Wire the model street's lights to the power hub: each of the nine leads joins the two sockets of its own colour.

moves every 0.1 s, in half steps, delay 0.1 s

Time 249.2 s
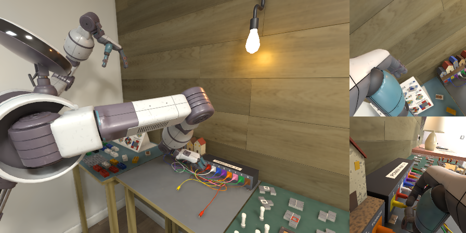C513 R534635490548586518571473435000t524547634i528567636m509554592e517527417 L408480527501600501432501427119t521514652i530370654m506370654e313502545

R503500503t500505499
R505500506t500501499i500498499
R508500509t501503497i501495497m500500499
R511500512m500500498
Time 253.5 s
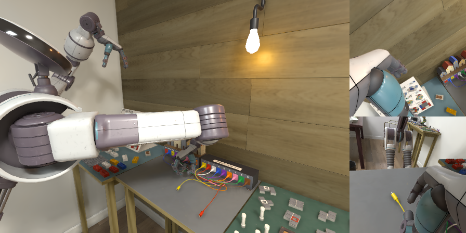C513 R508631466498595468400497495007t524538633i526578635m509554593e528539388 L408480527501600500432501427119t521514652i530370654m506370654e312502545

R483508475507578496500
R484508480506562497500
R485506484503546497500
R490504493503526497500
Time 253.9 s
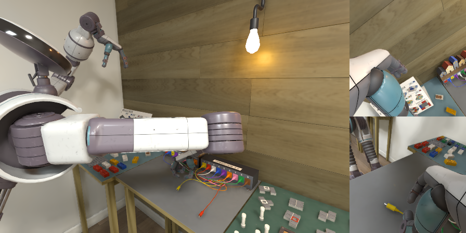C513 R505633462490596474406500535007t524538633i526578635m509554593e531539371 L408480527501600501432501427119t521514652i530370654m506370654e312502545

R497504497503510500500
R500502500
hold
R500502500
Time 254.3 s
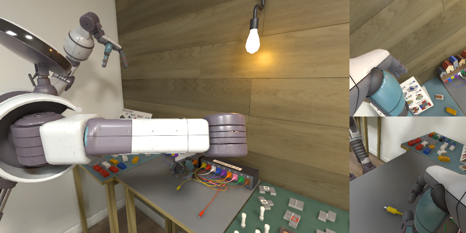C513 R504633461488596475409500542007t524538633i526578635m509554593e531539365 L408480527501600500432501427119t521514652i530370654m506370654e312502545

R496510490496500501500
R492518480493500504500
R490530474490502504500
R490538474490502504500
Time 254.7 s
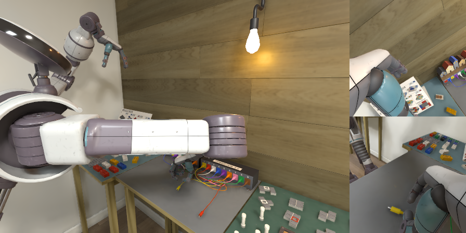C513 R503635458487595472409500542007t524538633i526578635m509554593e531540365 L408480527501600501432501427119t521514652i530370654m506370654e313502545

R491536481
R496528490
R500518497
R499514499
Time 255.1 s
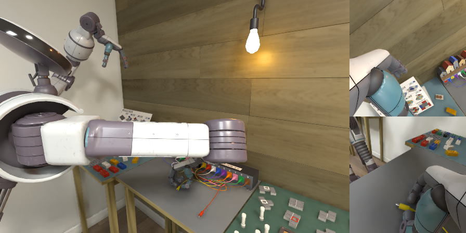C513 R502642455485594469410500543007t524538633i526578635m509554593e531543365 L408480527501600501432501427119t521514652i530370654m506370654e313502545

hold
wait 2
Rt500503501i500497500
Rt500505501i500495500
hold
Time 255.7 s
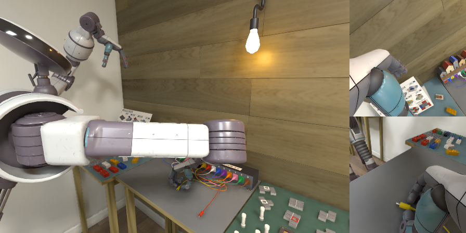C513 R501643455485594469410500543006t524539633i527578635m509554593e531544365 L408480527501600501432501427119t521514652i530370654m506370654e313502545

Ri500495500
Rt499502500i500495500
Rt499502500i501495500
Rt499499500i500499500
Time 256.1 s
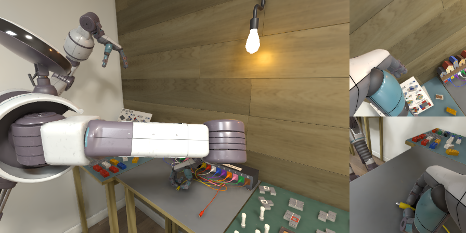C513 R501643455485594469410500543000t525543633i527571635m509554593e531544365 L408480527501600501432501427119t521514652i530370654m506370654e313502545

Rt500501499i501498498m500500498
Rt500504498i501496497m500499496
Rt500505498i501495497
Rt500506498m500500496
